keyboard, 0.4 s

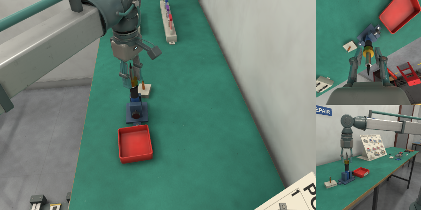R -96 464 613, 0 100 0, -58 0 -81, 35. Camera 604, -3 68 73, 100 5 0

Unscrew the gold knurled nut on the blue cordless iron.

> e46
